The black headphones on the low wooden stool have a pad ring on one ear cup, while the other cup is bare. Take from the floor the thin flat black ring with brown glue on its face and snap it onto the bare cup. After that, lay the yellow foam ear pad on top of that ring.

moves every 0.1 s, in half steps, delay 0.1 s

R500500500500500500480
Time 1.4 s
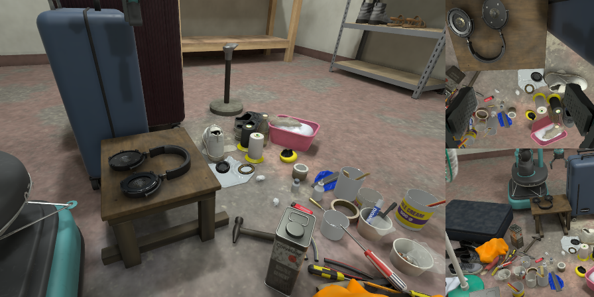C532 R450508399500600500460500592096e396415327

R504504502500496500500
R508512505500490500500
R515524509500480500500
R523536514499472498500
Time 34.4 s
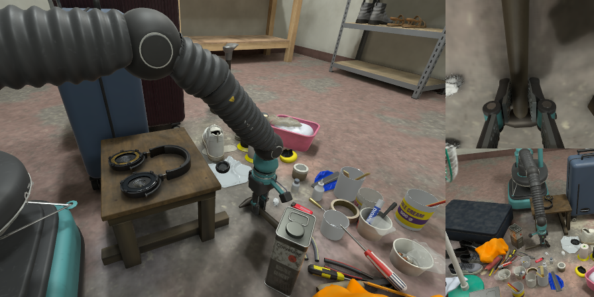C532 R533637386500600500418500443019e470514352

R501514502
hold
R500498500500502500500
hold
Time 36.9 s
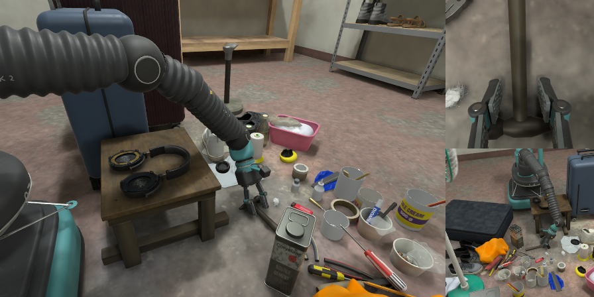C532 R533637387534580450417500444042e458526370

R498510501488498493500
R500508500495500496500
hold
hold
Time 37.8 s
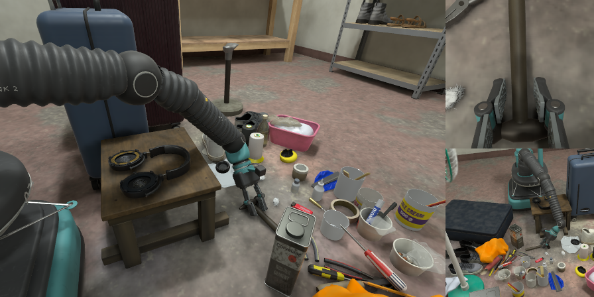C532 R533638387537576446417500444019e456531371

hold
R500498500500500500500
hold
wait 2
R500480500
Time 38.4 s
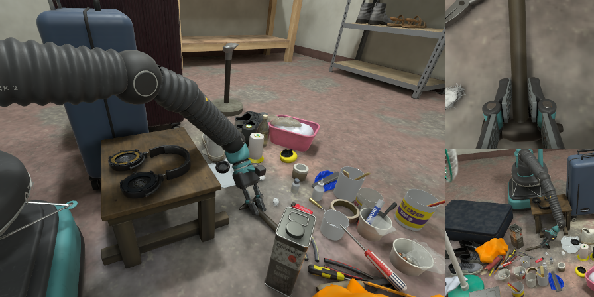C532 R533638387537576446418500443019e456531371

R501460502
R504440507501496502500
R504432514502490506500
R508428528504482510500
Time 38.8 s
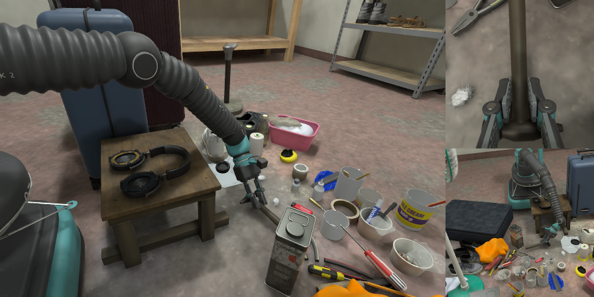C532 R533628388538577448420499440019e457518371

R511434540507474515500
R514440548510468515500
R515440550509466513500
R513440551509464511500
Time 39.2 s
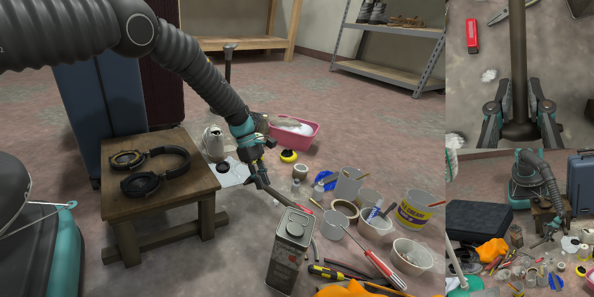C532 R536615398539584462435496424019e457505371

R513442551508464509500
R513448551510464508500
R513456551509462506500
R513460551508462502500
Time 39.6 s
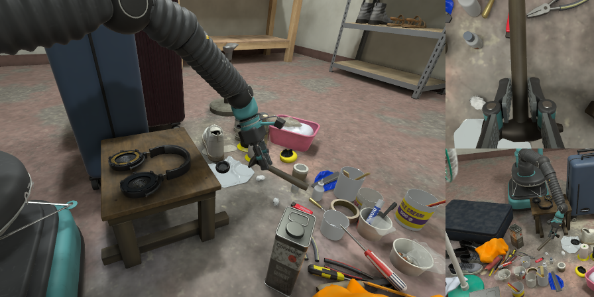C532 R539604409542588479458498409019e456495370

R513468554507462500500
R513476558507462500500
R513484565508462497500
R513494568507462496500
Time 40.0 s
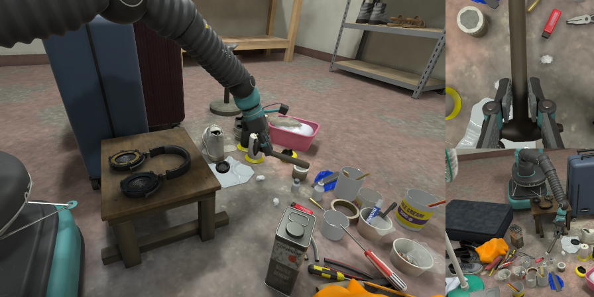C532 R542599421545589496486503401019e455494370

R511506569506462494500
R510518567506462491500
R510522565505462490500
R508528557504462488500
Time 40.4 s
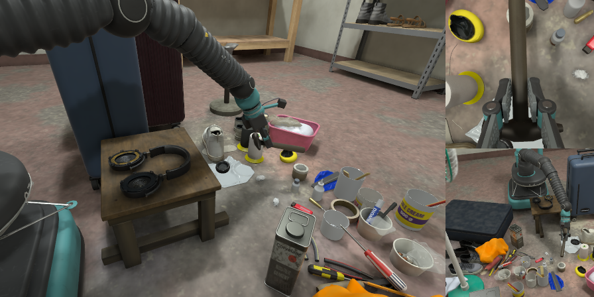C532 R544602435549587512514506401019e455502373

R507534552504462488500
R506548546503462486500
R506562539500464486500
R503572524499468487500
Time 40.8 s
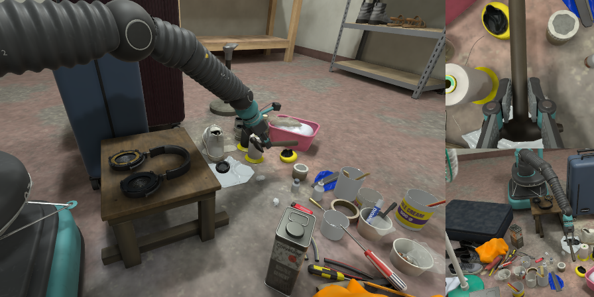C532 R545612445551582527541504409019e455514374

R501570509498474489500
R500556500500484493500
R502542499501490494500
R502534499501494497500
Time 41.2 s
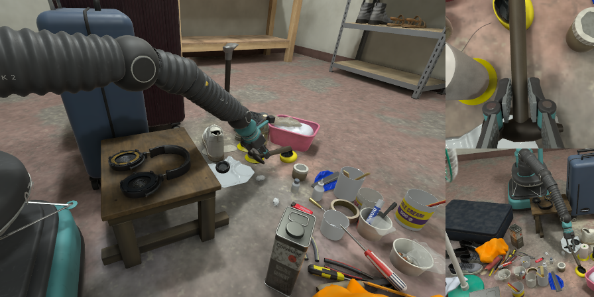C532 R545625447551579533554501416019e455527373

R500532500499496498500
R500528500
R500526500
R500514500502500499500
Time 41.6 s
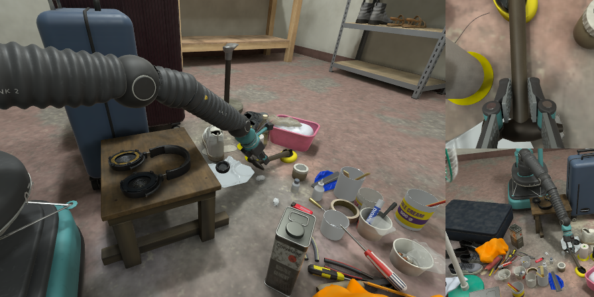C532 R545631447551579534555500417019e454535372

R500504500
hold
hold
R496500493
R490500488
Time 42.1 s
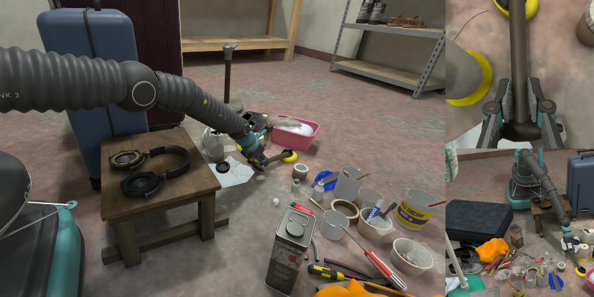C532 R545632447551579534555500417019e455535372

R486500485
R484500486498500501500
R486500485498500504500
R483502485
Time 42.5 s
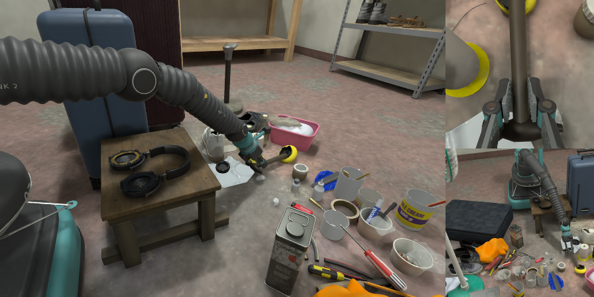C532 R542632444551579534556500417019e455528372

R485500484498500504500
R483498485494500506500
R485494484495500508500
R483490485495500508500
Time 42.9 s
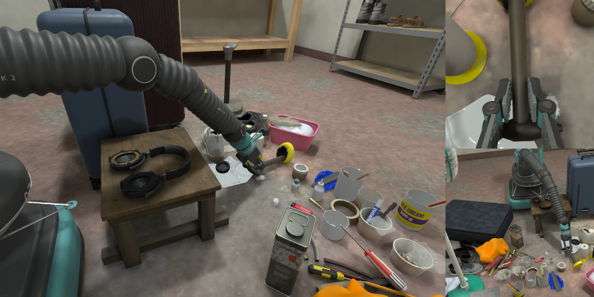C532 R539633440548581532555500417019e456523372

R484490482495502508500
R482488483495502508500
R477490482496502505500
R470488483498504504500
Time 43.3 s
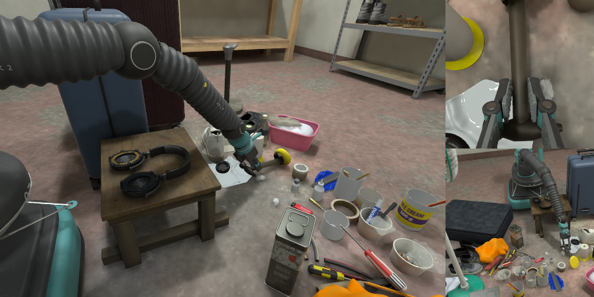C532 R536631437544585529555500416019e456515372

R468490483498504504500
R468490483499506503500
R467490481498506504500
R465492479498506504500
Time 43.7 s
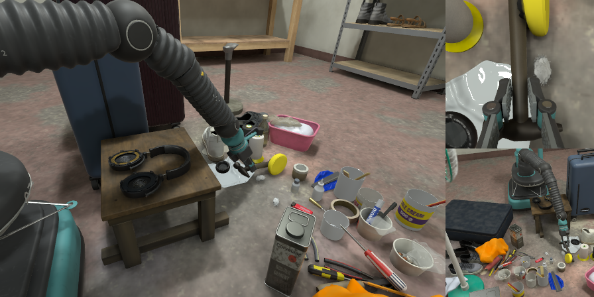C532 R529629433543586527552501414019e455507373

R468490480498506504500
R467492481496506505500
R467492481496506505500
R465494479498504504500
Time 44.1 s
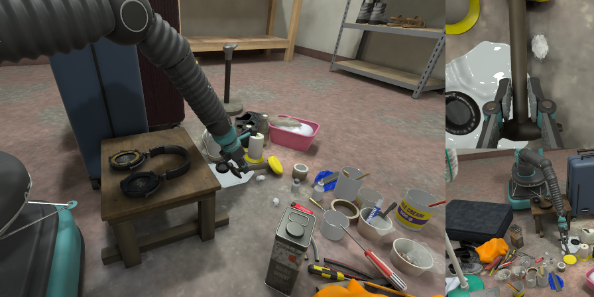C532 R522628429541588522548500412019e453501374

R467494481499504503500
R467494481498506501500
R469496482500506500500
R475498483500504500500
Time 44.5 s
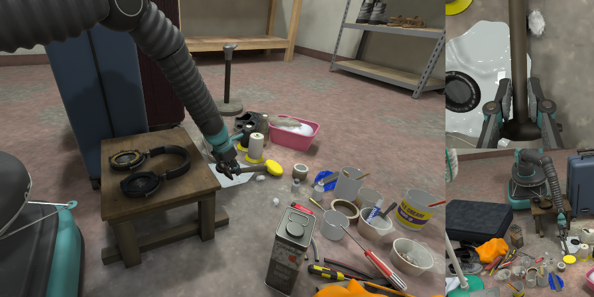C532 R514627425540589520545500410019e452495375

R485498491
hold
hold
hold
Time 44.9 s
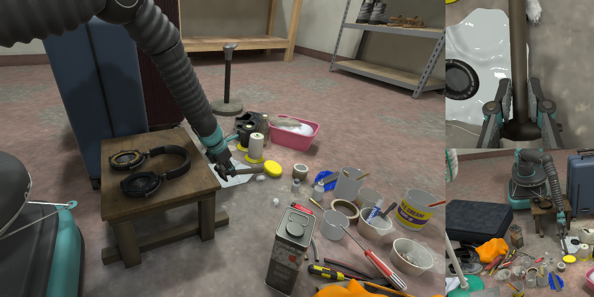C532 R512627423540589519544500410019e451494375

R501484502
R502468503502502499500
R509458513502506496500
R515464524502510492500
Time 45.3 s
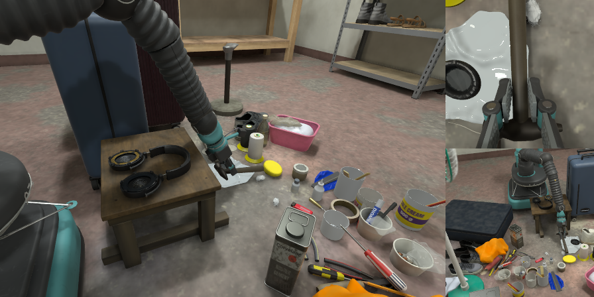C532 R512623423541589520542500409019e450490375

R521486536504516488500
R525506543505520485500
R525518539506518487500
R520518532505512490500
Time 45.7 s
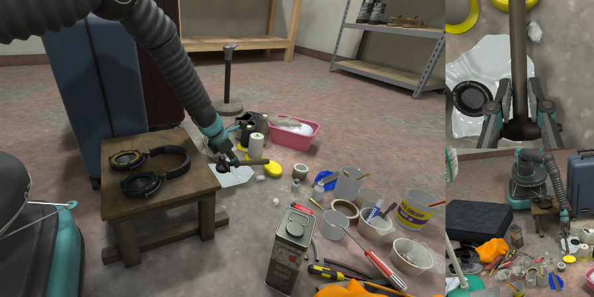C532 R516622431550585516531499405019e448497379

R514522522503508493500
R507522515501506494500
R505522508
R503518505
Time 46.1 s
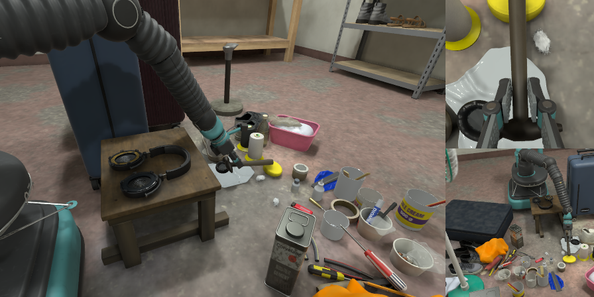C532 R519627435555582514525500403019e447504381

R500512500502500499500
hold
hold
hold
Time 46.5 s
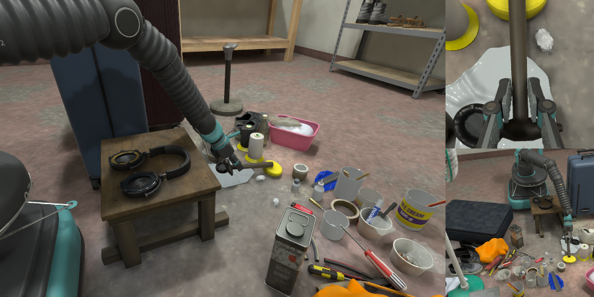C532 R519629435555582515525500403019e447506381

hold
R494498499499500503500
R487500499498500504500
R485500498499500506500
R483500496499500506500
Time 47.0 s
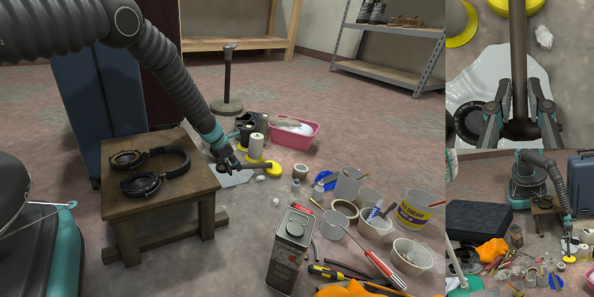C532 R517630435553583514525500403019e447505381

R482500497499502506500
R479502497498502508500
R480500498498504508500
R480498498499504506500
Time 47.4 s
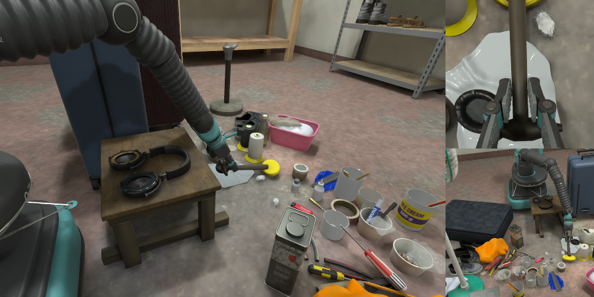C532 R513630434549586512524500403019e446504382

R477496498499504506500
R476494496498502508500
R475490495498502508500
R473486496498500508500
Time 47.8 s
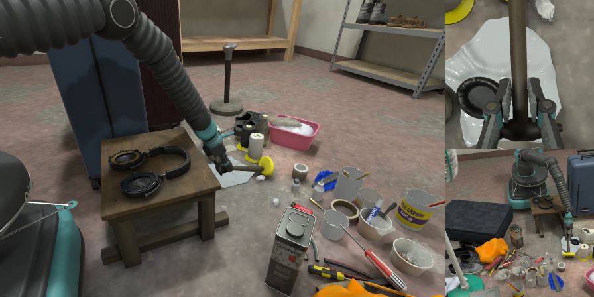C532 R509630433545589510522500402019e445501382

R472482494498500508500
R470480493498500511500
R469480492497500514500
R469482492497500514500
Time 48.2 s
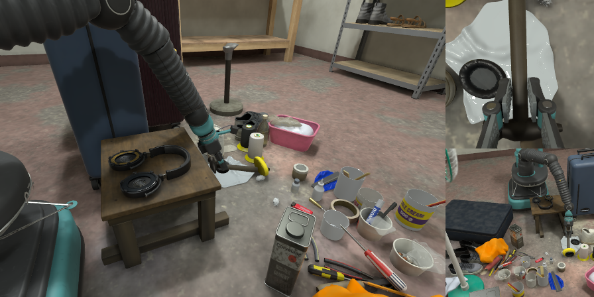C532 R502626432538592509522500402019e443495382

R472482494498500511500
R476482496498502511500
R479482497497504514500
R482484497497504514500
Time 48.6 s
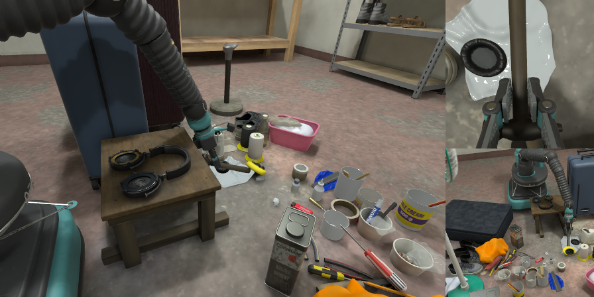C532 R497623431530595506521500402019e443490381

R486486500498504511500
R488486500498502508500
R491490501
hold
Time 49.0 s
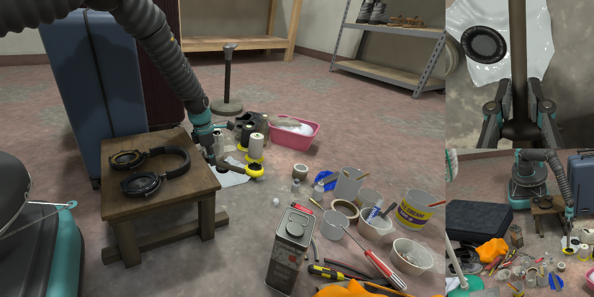C532 R494620431522597504519500402019e442488381

hold
hold
hold
hold
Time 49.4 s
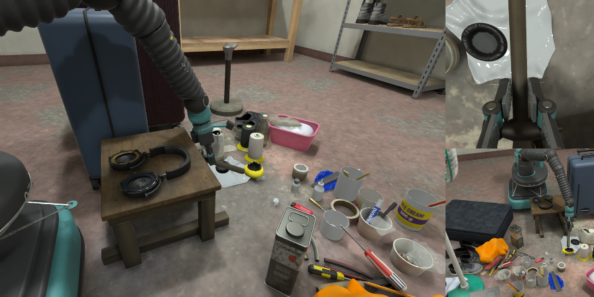C532 R493620431522597504519500402019e442488381

hold
hold
R500496500
R500480500
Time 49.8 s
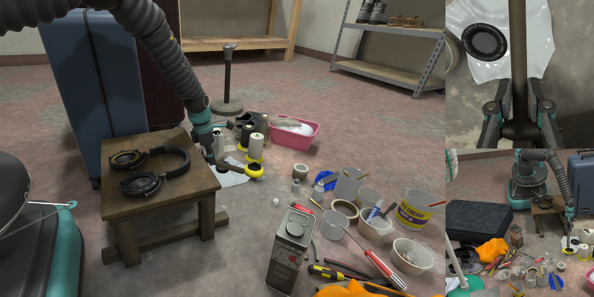C532 R493620431522597504519500402019e442488381

R502462496500502500500
R511450481501504502500
R522450460501508502500
R537466436500512504500
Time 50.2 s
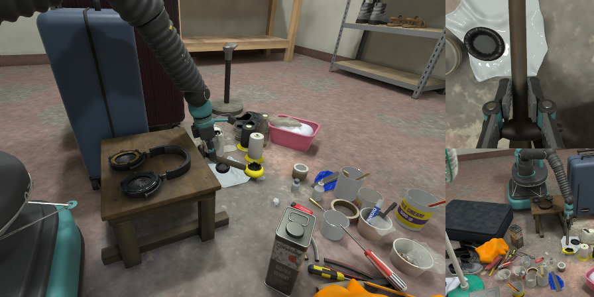C532 R496612427522598504516501401019e443480377

R549488417500516504500
R552500407500518504500
R551500406500518504500
R552500407499518506500
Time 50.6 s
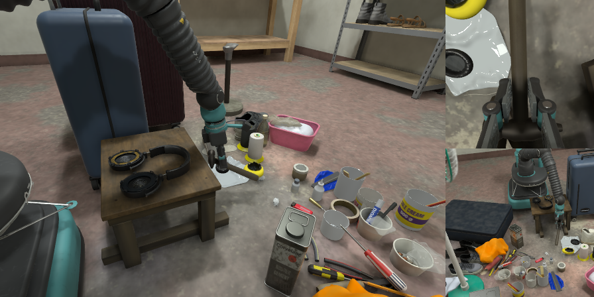C532 R506610408518598502503501400019e451477367

R552500407498516504500
R552500407499516503500
R551500406500518504500
R552500407500518504500
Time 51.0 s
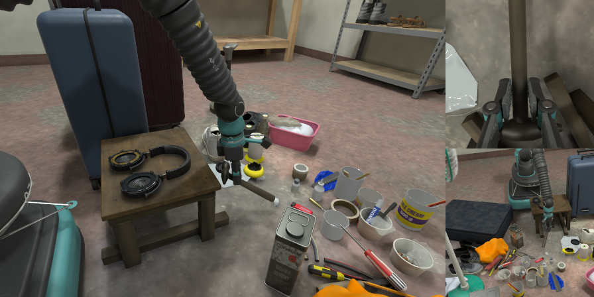C532 R517611388514599500491501400019e460477356

R552500410499518506500
R547502418499516503500
R539506430499512503500
R530514450498508501500
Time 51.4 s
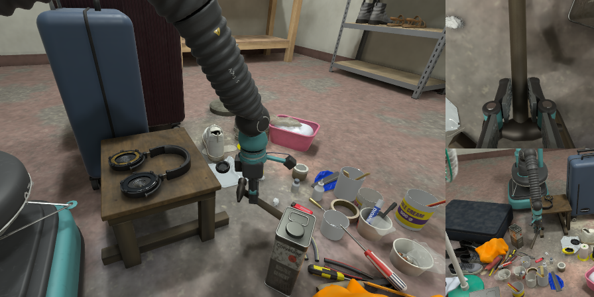C532 R527612371511599498480501402019e467479345

R519522467498506501500
R506530484500504500500
R498536494
R489538502
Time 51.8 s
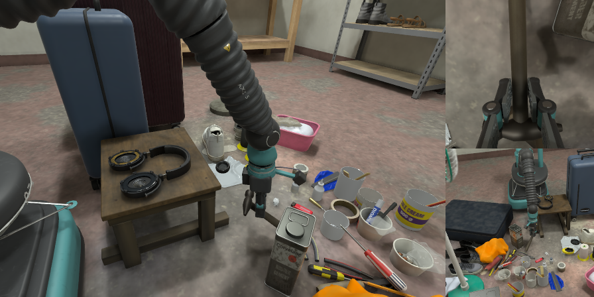C532 R529619366510599498477500403019e470484343

R486538504
R484540505
R486540504
R488536503
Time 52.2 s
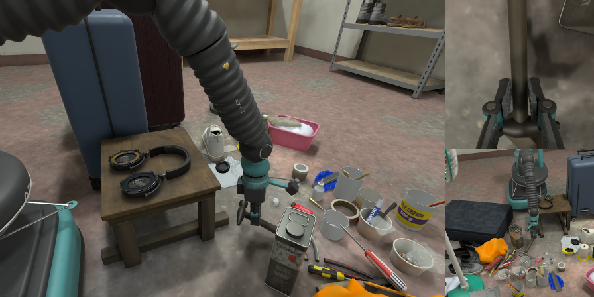C532 R526627367510599497477500403019e470490345

R489532502
R492530503
R494524502
R496512500
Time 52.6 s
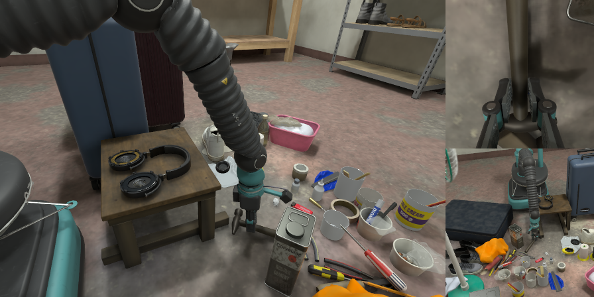C532 R525634367511599498477500403017e471495346

hold
R498498501501500502500
hold
hold
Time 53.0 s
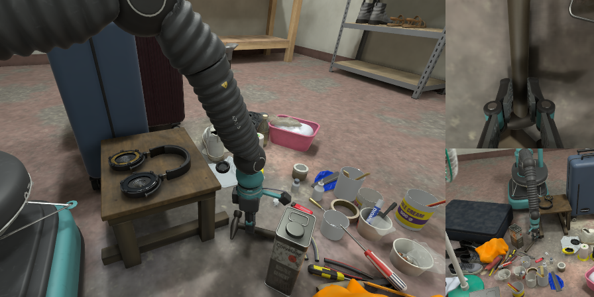C532 R524634367510599498476500403017e471495346

R500500500
R500502500
R500506500
R500508500
R500510500
